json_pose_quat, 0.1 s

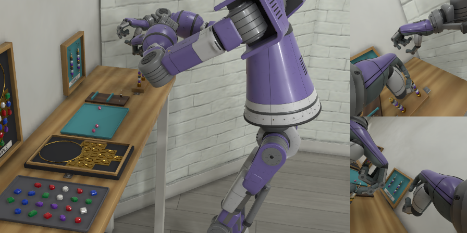R 604 -158 156, 37 58 -72, 40 60 69, 10, tips 17 29 106, 18 65 108, 6 43 74, -10 40 66. L 495 -127 112, 14 -25 -96, -98 13 -17, 0, tips 18 -36 107, 19 -53 108, 7 -45 64, -10 -42 57. Base. Camera -265 1495 729, 32 -84 -44, -93 -37 4
{"right": {"position": [0.604, -0.158, 0.156], "rotation": [0.103, 0.266, 0.889, 0.358], "gripper": 0.010, "thumb": [0.017, 0.029, 0.106], "index": [0.018, 0.065, 0.108], "middle": [0.006, 0.043, 0.074], "ring": [-0.010, 0.040, 0.066]}, "left": {"position": [0.495, -0.127, 0.112], "rotation": [0.028, 0.643, -0.752, 0.140], "gripper": 0.000, "thumb": [0.018, -0.036, 0.107], "index": [0.019, -0.053, 0.108], "middle": [0.007, -0.045, 0.064], "ring": [-0.010, -0.042, 0.057]}, "base": [0.000, 0.000, 0.000]}

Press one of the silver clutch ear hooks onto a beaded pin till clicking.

{"right": {"position": [0.604, -0.157, 0.156], "middle": [0.006, 0.043, 0.075], "ring": [-0.010, 0.040, 0.067]}, "left": {"position": [0.495, -0.127, 0.108], "thumb": [0.018, -0.039, 0.105], "index": [0.020, -0.048, 0.105], "middle": [0.007, -0.044, 0.065]}}
